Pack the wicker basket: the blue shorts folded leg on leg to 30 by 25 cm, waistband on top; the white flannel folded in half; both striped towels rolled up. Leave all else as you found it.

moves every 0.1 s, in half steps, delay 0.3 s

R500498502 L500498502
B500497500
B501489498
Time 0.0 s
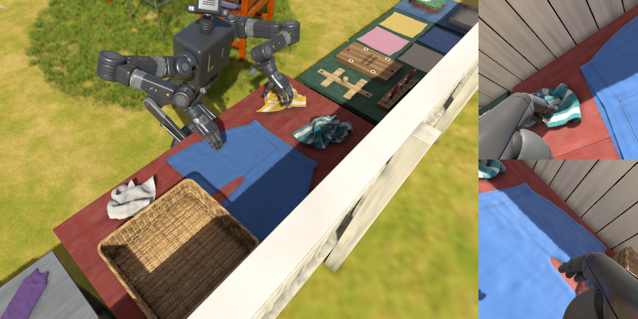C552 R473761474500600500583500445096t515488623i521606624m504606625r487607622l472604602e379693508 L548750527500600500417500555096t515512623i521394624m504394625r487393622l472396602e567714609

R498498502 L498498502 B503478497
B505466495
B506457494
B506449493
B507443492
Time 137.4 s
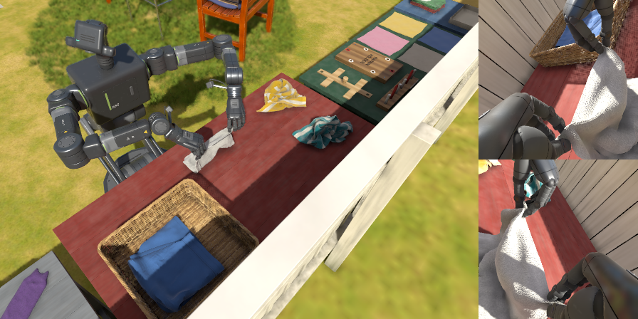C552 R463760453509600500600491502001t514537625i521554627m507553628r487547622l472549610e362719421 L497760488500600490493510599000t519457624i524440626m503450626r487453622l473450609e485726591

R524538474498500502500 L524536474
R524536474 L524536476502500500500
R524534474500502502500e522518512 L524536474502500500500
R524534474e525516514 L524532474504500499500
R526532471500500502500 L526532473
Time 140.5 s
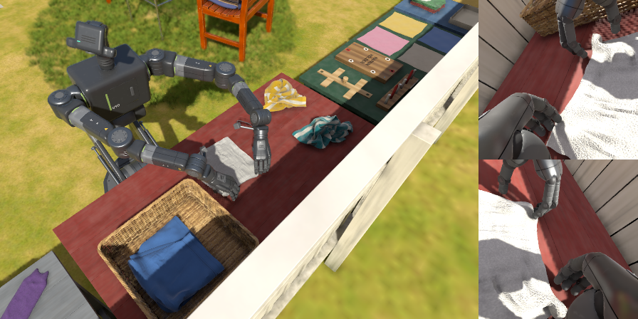C552 R490789426499600500600501498063t515506624i521585626m504584626r487583622l471585610e392737448 L525790461499600499493501600064t515493624i521412625m504416625r487418622l472415610e487737553

hold
hold
R494496501l501500500 L496496501
Rl501499500
Rl500499500 L496494501
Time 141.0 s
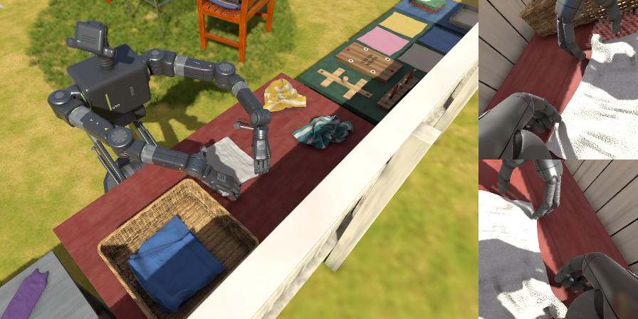C552 R490789426499600500600501498064t515507624i521586625m504587625r488587622l472589609e392737448 L525789461499600499493501600065t514493624i521413625m504413625r488413622l472411609e487737553

R494494501 L498494500
Rl499504499
Rl499504499
L496496501
Rl500500499
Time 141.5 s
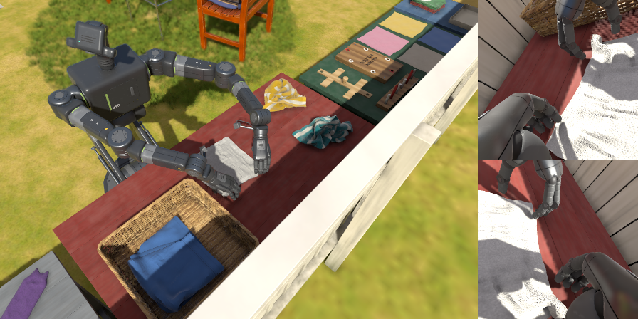C552 R490789426499600500600501498064t515507624i521586625m504587625r488587622l473586610e391736447 L525789462499600499493501600065t515493624i521413625m504413625r488413622l472411609e487736553

Rl500499500
hold
hold
hold
R494496503
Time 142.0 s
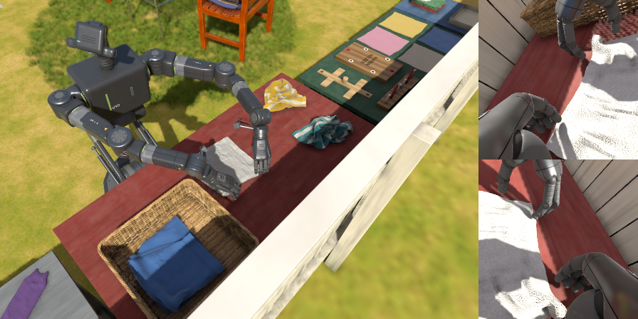C552 R490789426499600500600501498064t515507624i521586625m504587625r488587622l472589609e391736447 L525789462499600499493501600065t515493624i521413625m504413625r488413622l472411609e487736553

L496496501
R492496503
hold
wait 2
R494484503 L498482502
R491470506 L500468502
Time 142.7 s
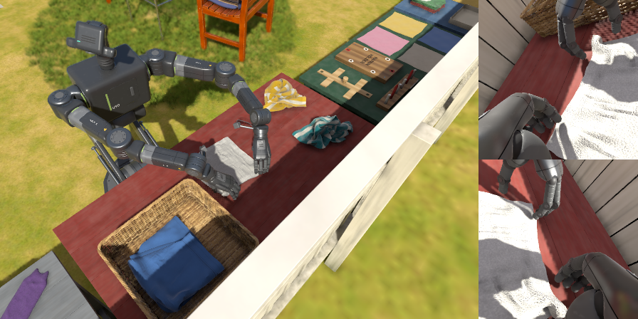C552 R490789426499600500600501498064t515507624i521586625m504587625r488587622l472589609e391736446 L525789462499600499493501600065t515493624i521413625m504413625r488413622l472411609e487736553

R486448511 L501448504
R480442515e477468469 L501440506e499470496
R475444522502494500500 L499444504500504498500
R468460530502486500500 L497458505500512498500
R462474541502480500500 L492474503502518500500
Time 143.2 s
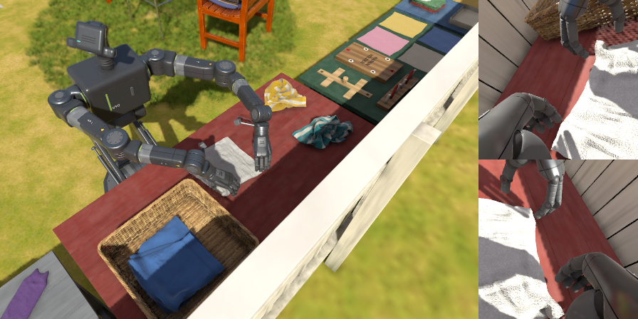C552 R489783428499600499600501498064t515507624i521586625m504587625r488587622l472589609e389734443 L525783462499600499493501600065t515493624i521413625m504413625r488413622l472411609e487734554

R456480550500476500500 L490478502502522500500
R451482559500474500500 L484480501500522500500
R446482566500474500500e460492466 L482484503500524500500
R449486571500474500500e467492473 L481486505500524500500
R451488573500474500500e472494478 L478490504500524500500
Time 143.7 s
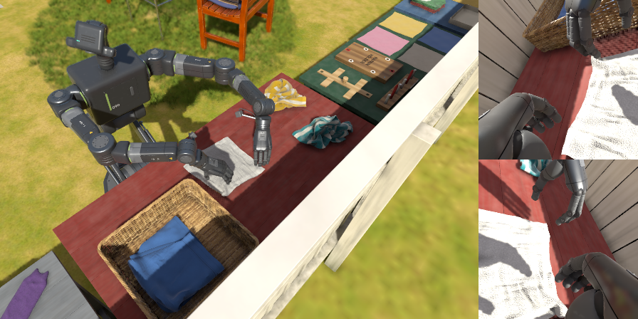C552 R480775438500600499599500514064t515507624i521586625m504587625r488587622l472589609e378730432 L524774463500600500507500600065t515493624i521413625m504413625r488413622l472411609e487730552

R457494570502474502500e482504487 L476494502500524500500
R465494567502474502500e491504493 L476494500500524500500
R472500565502474500500 L471498495500528500500
R480504564500472500500 L466502490500532500500
R487508565500472500500 L458506481500534500500
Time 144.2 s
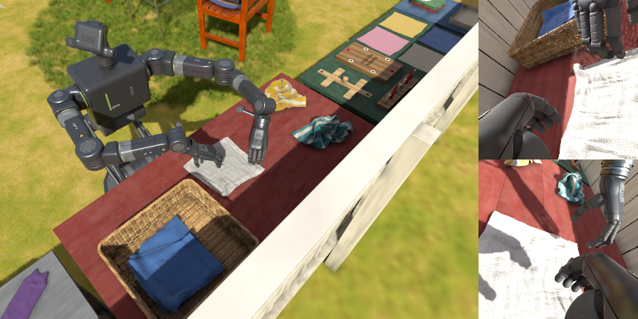C552 R470773452500600499595500532064t515507624i521586625m504587625r488587622l472589609e372728427 L520773463500600500525500597065t515493624i521413625m504413625r488413622l472411609e487730550

R493510566500470500500 L453510473500534500500
R497514567502472500500 L448514468500534500500
R500516563500474500500 L448516466500532500500
R500514551500480500500 L455514471500526500500
R502510536500486500500 L466508481500518500500
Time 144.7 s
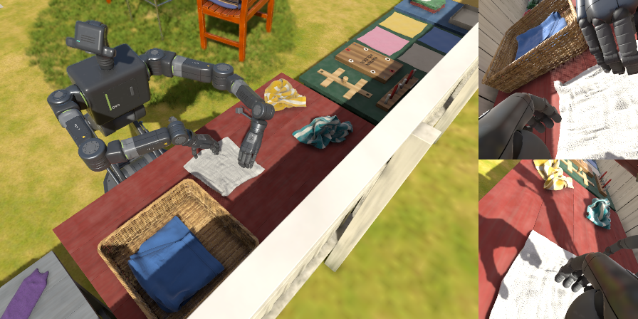C552 R467775470500600500583500555064t515507624i521586625m504587625r488587622l472589609e374732429 L510775458500600500552500586065t515493624i521413625m504413625r488413622l472411609e484732542

R499504520502492500500 L480502491
L491500497
hold
hold
hold
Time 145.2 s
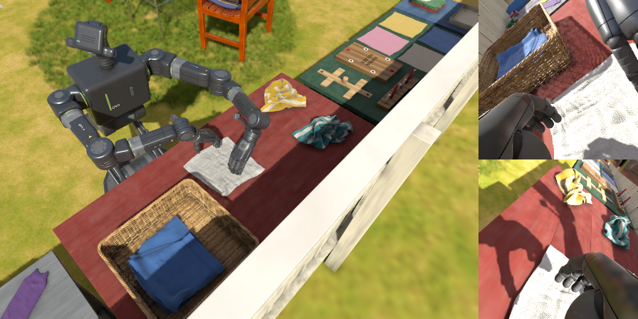C552 R467778478500600500577500564064t515507624i521586625m504587625r488587622l472589609e378734432 L504777454500600500563501578065t515493624i521413625m504413625r488413622l472411609e482734536

L496496501
hold
R500498498
R502498498
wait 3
R501504504500498500500t500503500i500497500m500497500r500498500l500497500 L495504495500502500500t500497500i500503500m500503500r500503500l500502500
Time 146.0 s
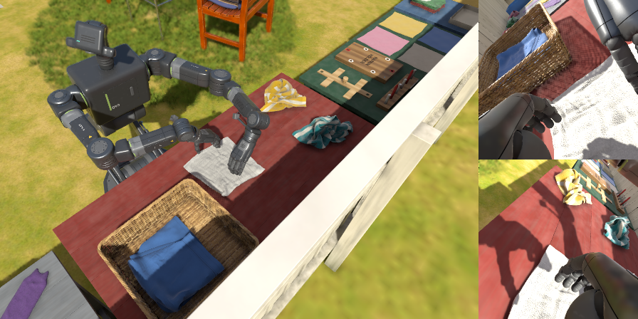C552 R468778477500600500577500564064t515507624i521586625m504587625r488587622l472589609e378734432 L504778453500600500563501578065t515493624i521413625m504413625r488413622l472411609e482734536

R504512510500496500500t500505500i500495500m500495500r500495500l500495500 L492512487500504500500t500495500i500505500m500505500r500505500l500504500
R509524517500492500500t500501500i500499500m500500501e517510517 L490524479500506500500t500499500i500501500m500501500l500505500
R511534516500490500500t500509500i500496500m500498500 L490534477502506500500t501491500i500504500m500502500
R509542515500492500500t500502500i500498500m500498500 L491540483500506500500t500498500i500502500m500502500l500501500
R501544508500494500500t500506500i500496500 L492542491t501494500i500504500
R498536502t500498500i500501500 L498534498500502498500t500502500i501500500
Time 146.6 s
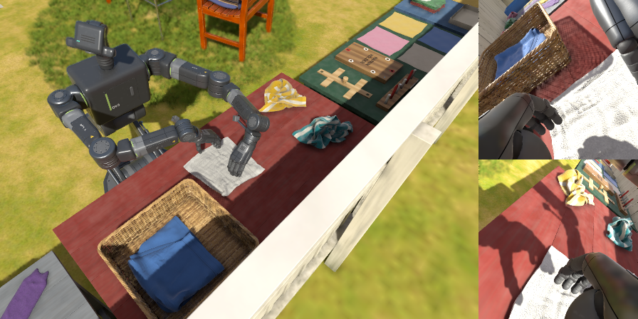C552 R469780479500600500575500566058t515510624i521583625m504584625r488583622l472584609e380736434 L503780451499600500564501577058t515490624i521417625m504417625r488418622l473415609e480734532

R496524503i500501500 L496526501
R498512500 L496512501i500499500
hold
hold
hold
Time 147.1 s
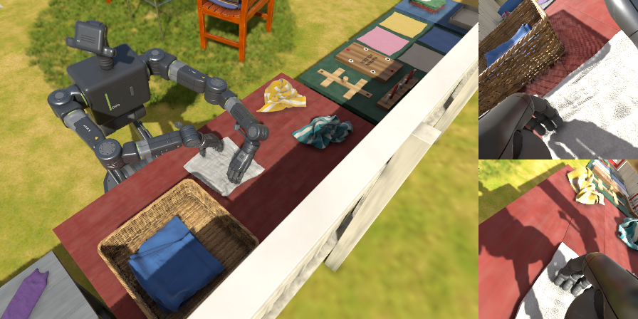C552 R470790481500600500572500569053t515514624i521581625m504582625r488582622l472584609e382741436 L503789449500600500567500575053t515486624i521419625m504418625r488418622l473416609e477738527

R496502501 L496502503
R496506501 L496506503
R496510501 L496508503
R498508500 L496508501
hold
hold
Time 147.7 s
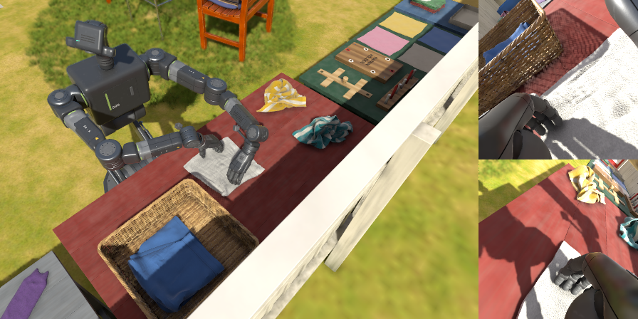C552 R470791481500600500572500569054t515513624i521581625m504582625r488582622l472584609e381742436 L503791449500600500567500575054t515487624i521419625m504418625r488418622l473416609e477739527

hold
Rt500505500i500495500m500495500r500495500l500495500 Lt500495500i500505500m500504501r500505500l500505500
hold
Ri500495500r500495500l500495500 Li500505500m500505500r500505500l500504500
Rt500505500i500495500m500495500r500495500l500495500 Lt500495500i500505500m500505500r500505500l500504500
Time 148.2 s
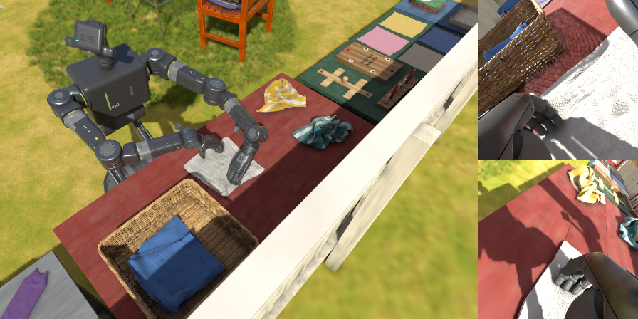C552 R470792481500600500572500569054t515512624i521581625m504581625r488582622l472583609e381742436 L503791449500600500567500575054t515488624i521419625m504419625r488418622l473416609e476740526

Ri500495500r500495500l500495500 Li500505500m500505500r500505500l500504500
Rt500504500i500495500m500496500r500495500l500495500 Lt500496500i500505500m500505500r500505500l500504500
Rt500505500i500495500m500496500r500494500l500495500 Lt500495500i500505500m500505500r500505500l500505500
Ri500495500m500496500r500494500l500495500 Li500505500m500504500r500505500l500505500
Rt500505500i500495500m500496501r500494500l500495500 Lt500495500i500505500m500504500r500505500l500505500
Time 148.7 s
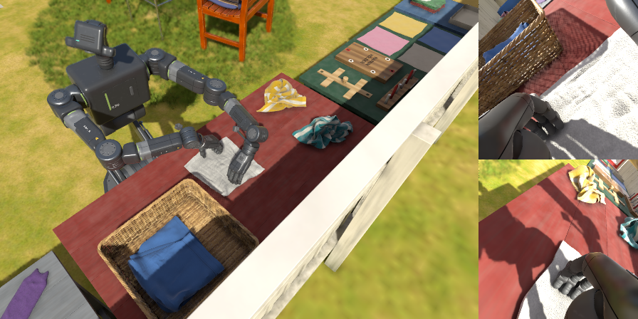C552 R470792481500600500572500569042t515517624i521574625m504574625r488573622l472574609e382742437 L503791449500600499567501574042t515483625i521426625m504426625r488427622l473424609e476740526

Rt500506500i500495500m500496501r500494500l500495500 Lt500494500i500505500m500504501r500506500l500505500
Rt500506500i500494500m500495500r500494500l501495500 Lt501494500i500505500m500504501r500505500l500505500
Rt500506500i500494500m500494500r500494500l501495500 Lt501494500i500506500m500505500r500506500l500505500
Rt500507500i500494500m500494500r500494500l500495500 Lt501493500i500506500m500505500r500506500l500505500
Rt500507500i500493500m500495500r500494500l500495500 Lt500493500i500506500m500505500r500506500l500505500
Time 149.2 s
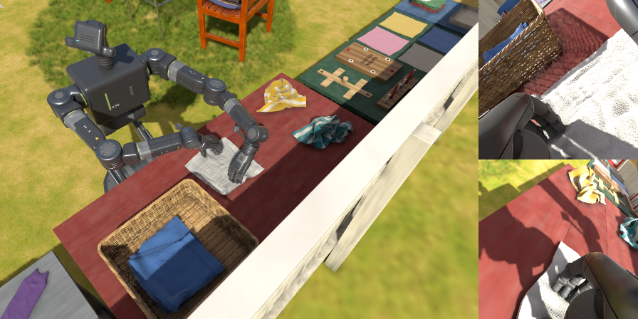C552 R470791481500600500572500569032t515522625i521569626m504569626r488564622l472566609e382742437 L503791449500600499567500574032t514479625i521432626m504432625r488435622l472432609e476740526

Rt500508499i500493499m500494499r500494500l500495500 Lt500493500i500506500m500505500r500506500l500505500
Rt500508499i500492499m500494500r500494500l500495500 Lt500493499i500506499m500505500r500506500l500506500
Rt500508499i500493499m500495500r500494499l500495500 Lt500492499i500507499m500505500r500506500l500506500
R498506498t500506500m500495500r500494499l500495500 Lt500493499m500505500r500506499l500506500
Rt500506500i500494500m500495500r500495500l500495500 Lt500494500i500506500m500505500r500506499l500506500
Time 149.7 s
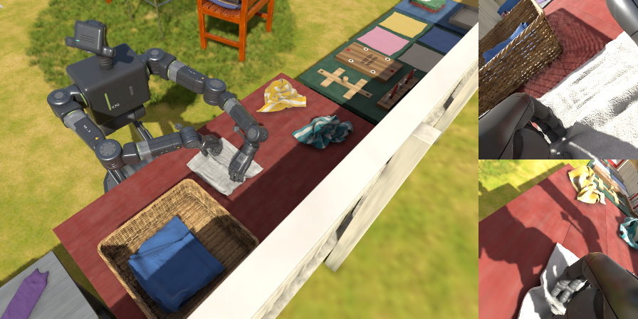C552 R470792481500600500572500569017t515529625i521560626m504560625r488554622l472558609e382742437 L503791449500600499567500574016t515471625i521440626m504439625r488444622l472440609e476739526

Rt500501500i500498500m500495500l500495500 Lt500499500i500506500m500505500l501506500
Rm500495500 Li500508499m500506500
Ri500499499m500494499 Li500502499m500506499
Rt501502499m500493499 Li500501499m500507499
Rt501512497i500494498m500497498r500501500 Lt501488497i499507497m500503498
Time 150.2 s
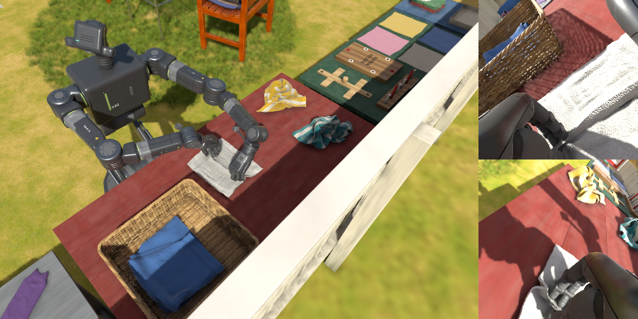C552 R470791481500600500572500569010t514531625i521557627m504554626r488547622l472551609e382742437 L502791448500600499567500574009t515469625i521445627m504445626r488452621l472450610e476739526

Rt503526491i499487495m501494496 Lt502474491i499514494m501507496
Rt505537484i499480492m501491495 Lt504461483i498520491m501510494
Rt506537482i499479491m501490494 Lt505459481i497521490m501511494
Ri496481491
Rm500488494r500499499
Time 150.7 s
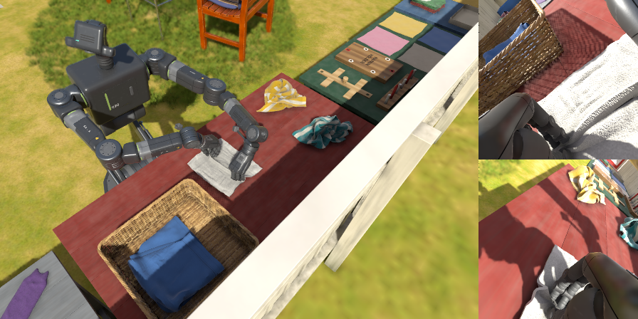C552 R471791481500600500572500569003t514536624i523554625m504553626r488548622l472550609e382742437 L502791448500600499567500574003t516468625i522450625m504448626r488453621l473451609e476739526

Ri499481491 Li497523489
Ri497481491 Lt504462481m500512494
Rt507536482i498480491r500499500
hold
Rm502487494
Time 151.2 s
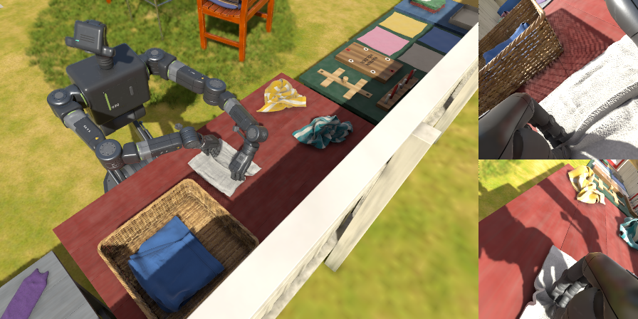C552 R470791481500600500572500569002t512537624i520554625m503553626r488548622l472550609e382742437 L502791448500600499567500574003t515466625i521449626m505447626r488453621l473451609e476739526

hold
hold
Rt508537482i500479491m504487494
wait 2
Ri500479490m500486493
hold
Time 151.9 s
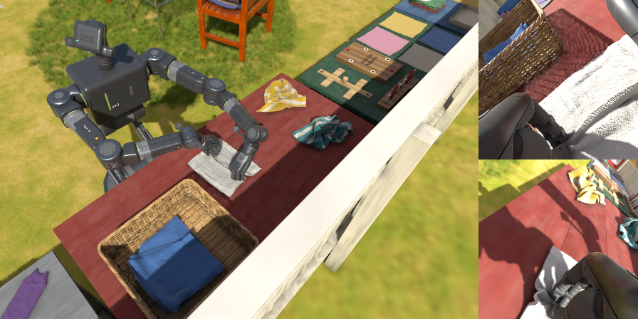C552 R470791481500600501572499570001t512537624i520553626m504553626r488547622l472550609e382742437 L502791449500600499567500574002t515466625i521449626m504448626r488453621l473451609e476739526

hold
Rt508538481i500478490
hold
hold
hold
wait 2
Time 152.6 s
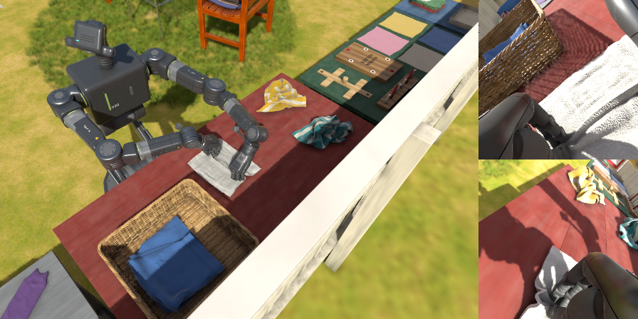C552 R471791481500600501572499569001t512536624i519553626m501552626r488547622l472550609e382742437 L502791449500600499567500574002t515466625i521449626m504448626r488453621l473451609e476739526

R496504499 L501502504
R496496499 L501496504
R496484499 L499484504
R496472499 L498472502500500500500e502480502
R496462499 L496460503t505462481
R496458501 L496456501
R496458501 L494458503
R496458503e504474499 L496458501
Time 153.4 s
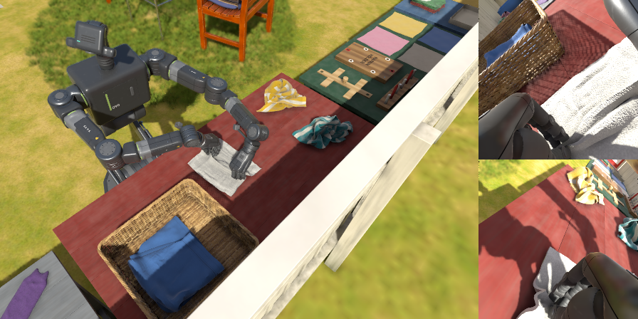C552 R470787480500600500572500569001t512537624i519553626m501552626r488547622l472550609e382740436 L503787449500600500567500574002t515465624i521449626m504448626r488453621l473451609e477736527

R496460503 L496460501
R498464500 L496464503
R498470500 L496470503
R498478500 L496478503
R496488501
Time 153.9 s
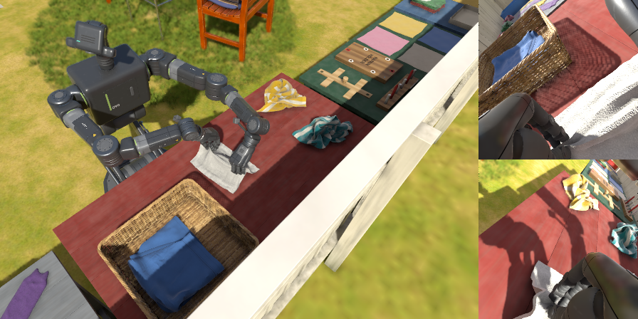C552 R470779481500600500572500569001t512537624i519553626m501552626r488547622l472550609e382735436 L503779449500600500567500574002t515465624i521448626m504448626r488453621l473451609e478733528

L496494501
hold
R498498500
hold
R498492500498500498500 L496490503
R496480501 L496480503500498498500
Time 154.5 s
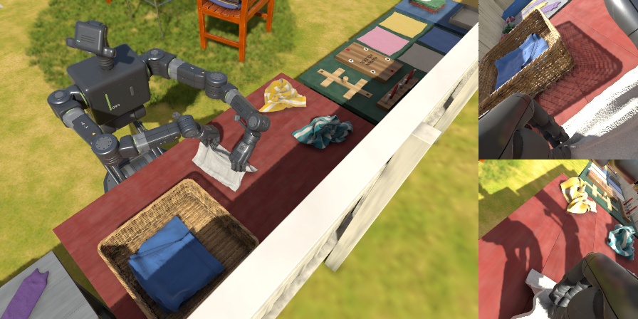C552 R470775481500600500572500569001t512537624i519553626m501552626r488547622l472550609e382733436 L503775449500600500567500574002t515465624i521448626m504448626r488453621l473451609e478731528

R496460501497498496500 L499460504497496496500
R494442503495498497500 L499442508495494495500
R494428503495496495500 L502428514495492495500
R493422505493496493500e500454502 L503420516495492493500e512462533
R493420505493496493500e498452502 L503420518495490493500e512460533
R493418505493496493500e499452506 L503420520495490493500
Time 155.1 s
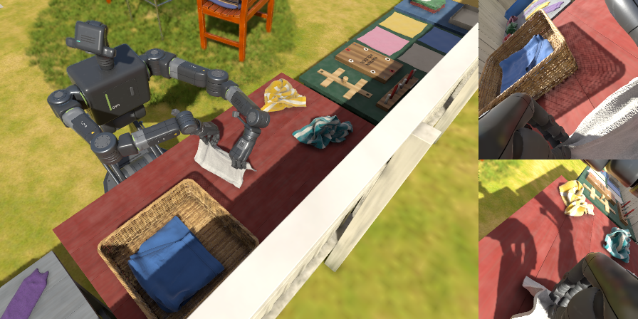C552 R470769480501600498571500570001t512537624i519553626m501552626r488547622l472550609e382730435 L503769449502600498565500576002t515465624i521448626m504448626r488453621l473451609e480728531

R493422507495494493500e501458508 L506422523495488493500
R493422509493492493500 L509422527492486491500
R494426511492492491500 L507426529492484491500
R494428513492492491500 L508428533494484491500
R494438513493494493500 L507436531494486491500
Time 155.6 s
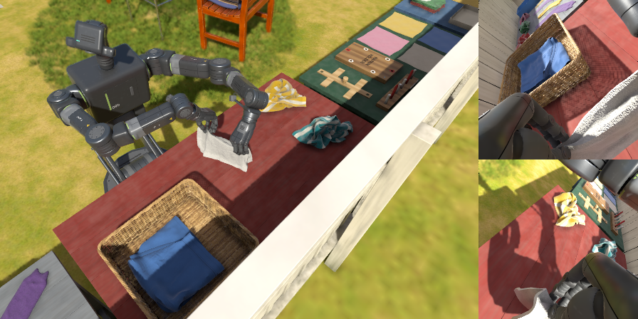C552 R469749482508599493568500573001t512537624i519553626m501552626r488547622l472550609e381716436 L505749454508599494558500581002t515465624i521449626m504447626r488453621l473451609e483718542

R494452511495494495500e500466512 L504452526497490492500
R495472507e499474508 L503472516497494496500
R496486503
Rm504487493
hold
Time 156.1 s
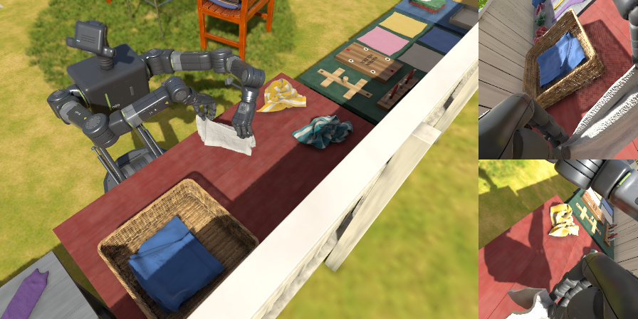C552 R469736484514598488564501577001t512537624i519553626m501552626r488547622l472550609e382710439 L508735461516598491549500587002t514465624i521449626m504447626r488453621l473451609e485714550

hold
hold
Rm503486493
hold
B501499499
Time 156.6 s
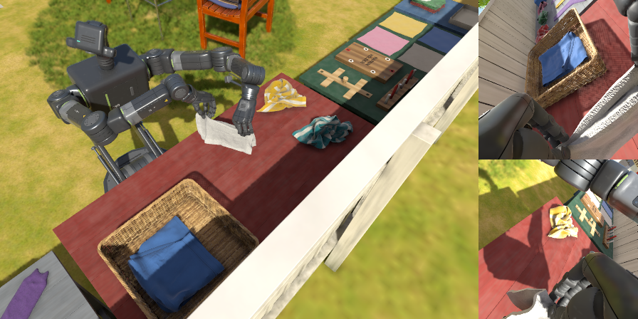C552 R469734485514598488564500577001t513537624i520553626m502552626r488548622l472549609e381708439 L508734461516598491548501588002t514465624i521449626m504447626r488453621l473451609e485713551

B507495496
B517487491
B528479485
B537472480
B543466476
